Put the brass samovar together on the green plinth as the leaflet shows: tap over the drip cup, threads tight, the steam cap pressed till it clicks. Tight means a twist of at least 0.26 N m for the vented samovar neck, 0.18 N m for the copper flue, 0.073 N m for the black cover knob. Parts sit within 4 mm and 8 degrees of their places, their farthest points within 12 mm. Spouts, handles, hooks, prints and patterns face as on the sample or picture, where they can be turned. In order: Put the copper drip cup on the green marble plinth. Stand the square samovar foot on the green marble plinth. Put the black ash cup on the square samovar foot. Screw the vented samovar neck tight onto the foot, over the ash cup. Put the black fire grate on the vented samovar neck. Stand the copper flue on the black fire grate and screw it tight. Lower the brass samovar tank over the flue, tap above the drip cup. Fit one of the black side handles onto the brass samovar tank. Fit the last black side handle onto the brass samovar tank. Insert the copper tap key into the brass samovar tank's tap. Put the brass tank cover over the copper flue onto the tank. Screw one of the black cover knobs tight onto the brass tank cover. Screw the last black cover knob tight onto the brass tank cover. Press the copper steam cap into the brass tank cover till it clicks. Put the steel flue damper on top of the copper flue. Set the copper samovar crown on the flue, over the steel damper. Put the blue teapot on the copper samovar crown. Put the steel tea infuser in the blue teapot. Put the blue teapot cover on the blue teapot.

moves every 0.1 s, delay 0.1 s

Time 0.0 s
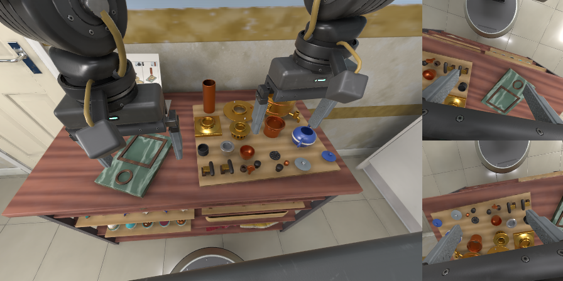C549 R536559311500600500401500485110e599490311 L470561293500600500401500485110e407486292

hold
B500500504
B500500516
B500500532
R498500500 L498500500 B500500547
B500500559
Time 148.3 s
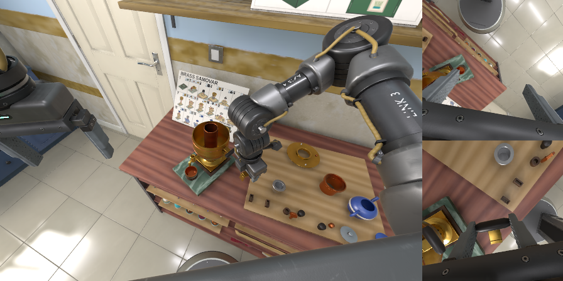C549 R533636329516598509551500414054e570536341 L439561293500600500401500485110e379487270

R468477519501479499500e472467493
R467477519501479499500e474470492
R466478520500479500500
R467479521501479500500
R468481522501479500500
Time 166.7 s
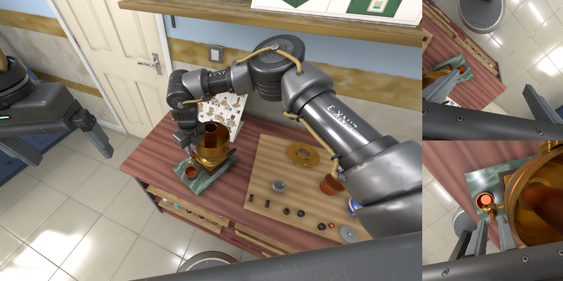C549 R480635352500600500570500571020e534543337 L439561293500600500401500485110e379487270

R534470476500501500540
R546469475500501500540e548467504
R553472477500501500540e551463500
R558478483499501500538
R561483488
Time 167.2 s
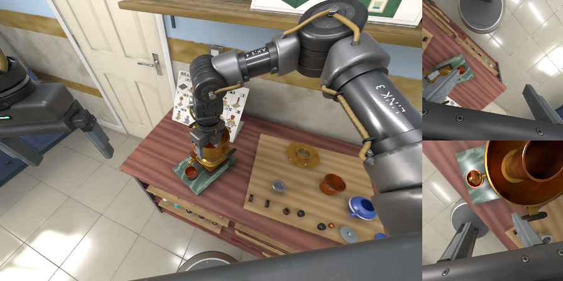C549 R499622342500600501571499570073e552529339 L439561293500600500401500485110e379487270

R563489495
R564494500499501499500
R564500505
R564504508
R563508512500501500500e556506485
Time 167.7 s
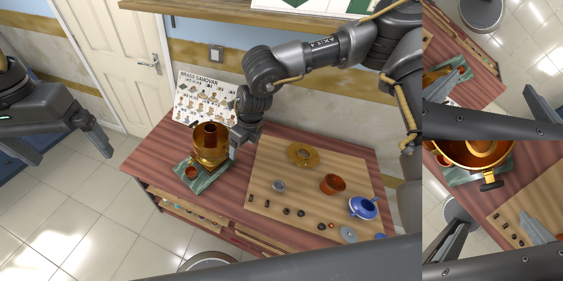C549 R529618341500600500572500569089e581525337 L439561293500600500401500485110e379487270

R561511515e552507483
R559515518500501500500e547511483
R558518520e543514483
R556521521500501500500e538520484
R555523523e533523485
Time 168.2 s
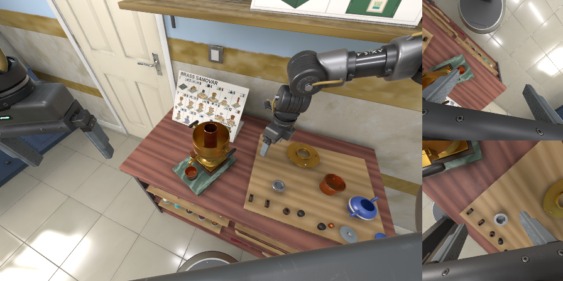C549 R555624349500600500573500568089e607529329 L439561293500600500401500485110e379487270

R554526523500502499500e529521486
R554527524
R551529524
R550531525501501500500
R548533525
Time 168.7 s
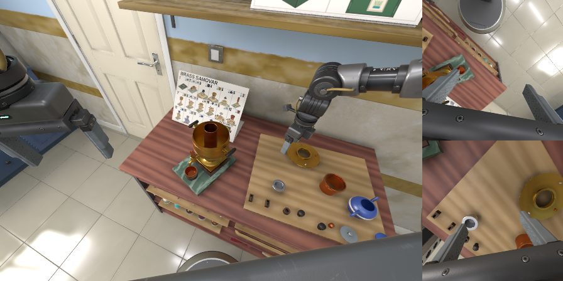C549 R583637361500600499574501567089e619539323 L439561293500600500401500485110e379487270

R548535525501501500500
R546537524
R544539524501501499500
R542541522e491535507
R540542521500501500500e485539507
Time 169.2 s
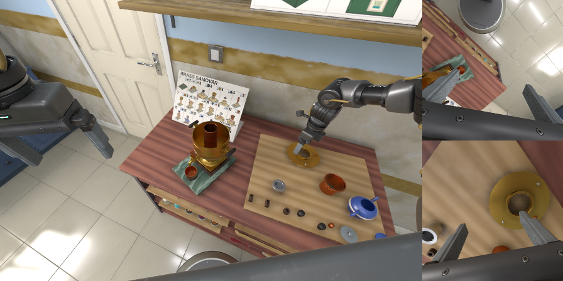C549 R603653372500600500575500566089e620550323 L439561293500600500401500485110e379487270

R534538516500501500500
R526532513501501500500
R516522509
R508513505
R503505502
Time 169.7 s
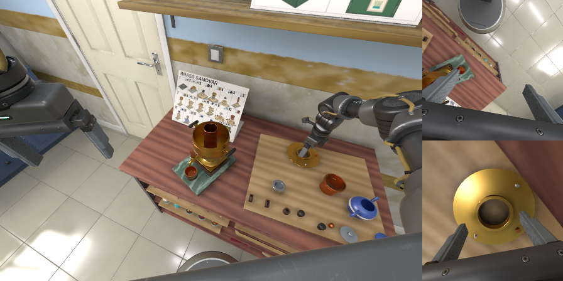C549 R619670380500600500576500565089e613566327 L439561293500600500401500485110e379487270

hold
hold
hold
R498508501
R497515502
R497518501
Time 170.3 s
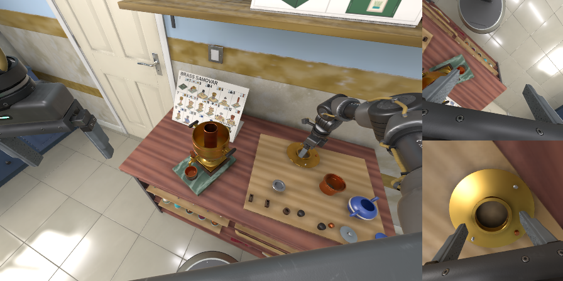C549 R619673380500600500576500565089e612568327 L439561293500600500401500485110e379487270

R499514501
R500508500
hold
R500500500500500500500
R500500501500500500472
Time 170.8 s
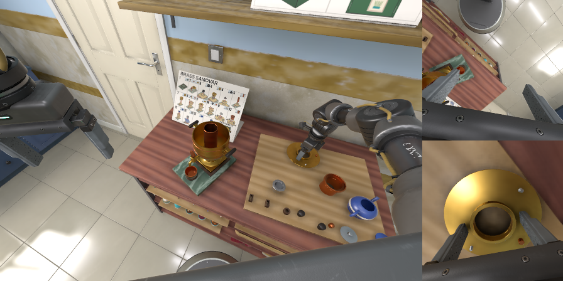C549 R618678380500600500576500565089e608573328 L439561293500600500401500485110e379487270

hold
hold
hold
hold
hold
R498487498500504500500
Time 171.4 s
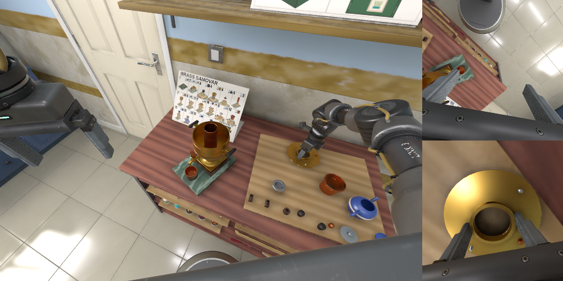C549 R618678381500600500576500565073e608573328 L439561293500600500401500485110e379487270

R496476496500509500500
R491465491500516500500
R486463483500519500500
R481463479500520500500
R477465477500521500500
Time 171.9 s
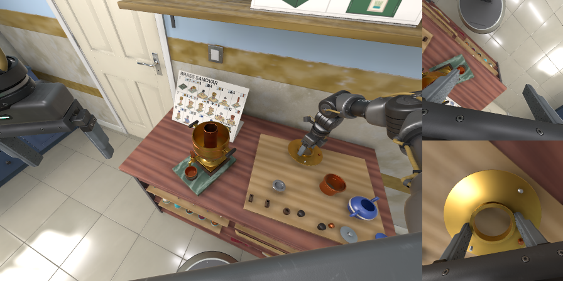C549 R615666376501600500588499547073e617564325 L439561293500600500401500485110e379487270

R474467476500521500500
R472468475499521501500
R469468475499521501500
R467468476499521500500
R465468477500521500500
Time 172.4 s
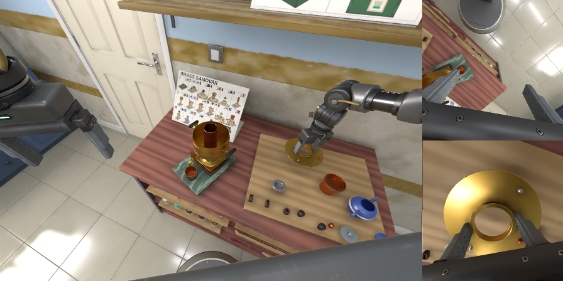C549 R602650365500600500599500514073e628555317 L439561293500600500401500485110e379487270

R464469478500521500500e501482499
R462469479500521501500e495475504 Le500500499
R460469481499521500500e489468509
R458469482499521500500e484470512
R457469485499521500500e480472514
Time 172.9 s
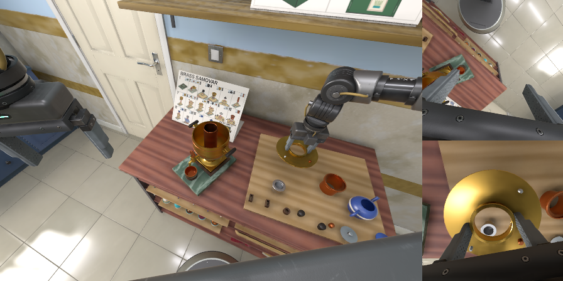C549 R584635355500600501598500479073e627545317 L439561293500600500401500485110e379487270

R455469488499521500500e477471515
R454470491499521500500e472473517
R453471494500521500500e466469517
R451471498500521500500e463470517
R449472503500522500500e459474518
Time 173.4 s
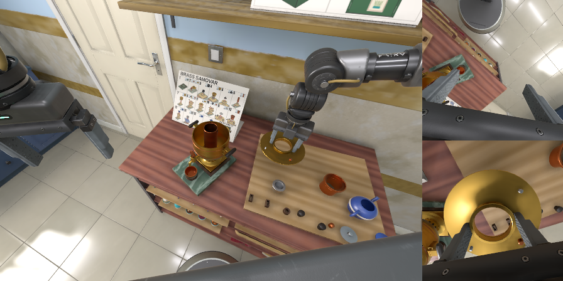C549 R563622350500600500585500447073e616532324 L439561293500600500401500485110e379487270

R448474507500522501500e457480517
R448477511500521501500e453478515
R448479515500521500500e449478513
R448483519500521500500e447485513
R446486523500521500500e447494513
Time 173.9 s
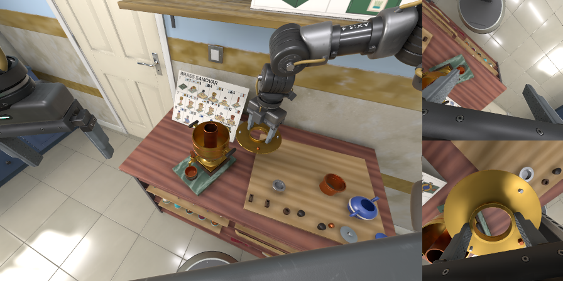C549 R539610354501600500561499421073e594520332 L439561293500600500401500485110e379487270

R446492525500521500500e446500512
R446497528501521500500
R447503528501520500500
R448509526501520500500e439511505
R453513521501518500500e442512502
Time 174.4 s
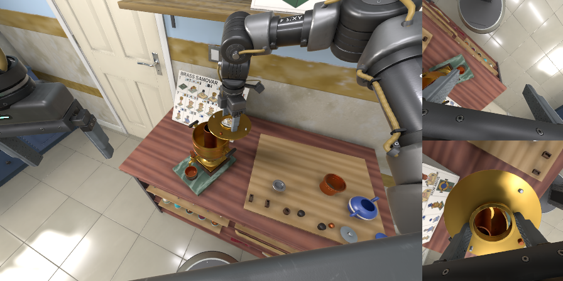C549 R513609366501600499530499405073e567521337 L439561293500600500401500485110e379487270

R461515515501515500500e453511499
R473513509501510501500
R485509505500506501500
R495504502500503500500
hold
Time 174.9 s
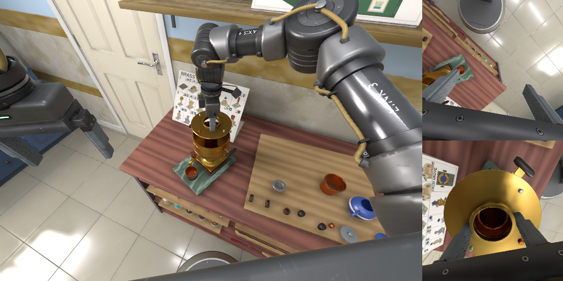C549 R498615372500600499511499401073e547527337 L439561293500600500401500485110e380487270

hold
hold
hold
R500500499
R500502499
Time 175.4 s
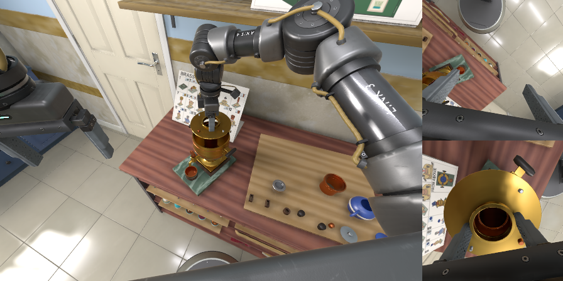C549 R498615372501600500510500401073e546527337 L439561293500600500401500485110e379487270

R500504499500499500500
R500505499
R500505499
R500505499
R500505500
